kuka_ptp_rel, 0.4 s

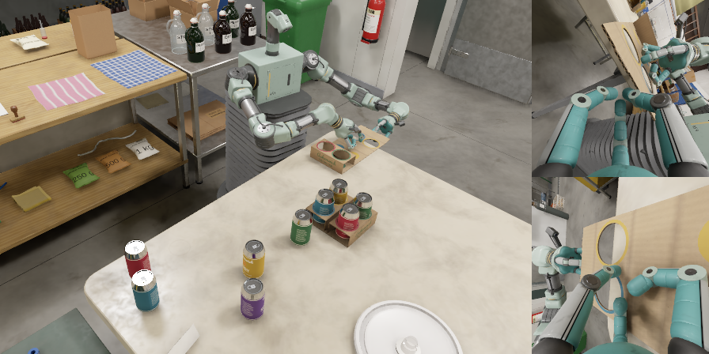R joints 76 18 -73 101 -133 68 -2, 544 123 930, 32 68 -66, -27 -60 -75, 14, tips 0 -7 149, 16 10 108, -16 9 108. L joints 35 46 -18 79 -86 96 -103, 528 254 893, 17 -96 -23, 4 -23 97, 9, tips 0 12 147, 11 -6 146, -11 -6 146. Torso joints 274. Base. Camera 1589 -1230 2012, -61 48 -63, 59 81 5

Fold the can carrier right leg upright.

R: PTP_REL {A1 -0.02, A2 0.05, A3 0.03, A4 0.03, A5 0.01, A6 -0.01, A7 -0.02}
R: GRIP(19.9)
R: SET_thumb({thumb_x 0.0, thumb_y 4.4, thumb_z -3.5})
R: SET_index({index_x 0.9, index_y -0.4, index_z 0.1})
R: SET_middle({middle_x -1.0, middle_y 0.5, middle_z 1.1})
L: PTP_REL {A1 5.31, A2 2.53, A3 -2.18, A4 4.83, A5 -3.17, A6 -0.03, A7 8.38}
L: GRIP(10.0)
